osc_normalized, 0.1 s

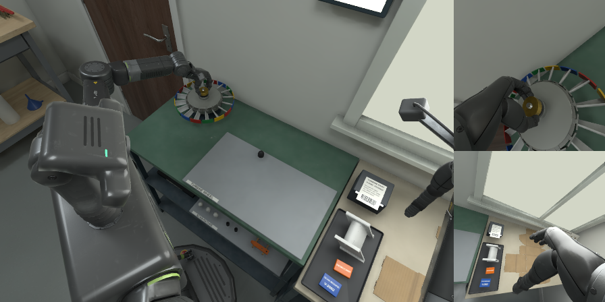R 502 -285 541, 0 0 -100, 100 0 0, 96, tips 15 -12 123, 21 106 124, 4 106 125, -13 107 122, -28 104 102. L 470 598 131, -1 0 -100, -93 -36 0, 39, tips 15 -21 124, 24 -74 125, 6 -75 125, -10 -42 56, -22 -42 51. Base. Camera 101 -289 943, 29 52 -80, 87 -50 -1

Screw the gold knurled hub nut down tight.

[0.000, 0.000, 0.000, 0.000, 0.000, 0.000, -1.00, 0.000, 0.000, 0.000, 0.000, 0.000, 0.000, 0.000, 0.000, 0.000, 0.000, 0.000, 0.000, 0.000, 0.000, 0.000, 0.000, 0.004, -0.002, 0.005, 0.010, -0.194, 0.51, 0.001, -0.014, -0.007, -0.001, 0.010, -0.003, 0.000, 0.000, 0.000, 0.000, 0.000, 0.000, 0.000, 0.000, 0.000, 0.000, 0.000, 0.000]
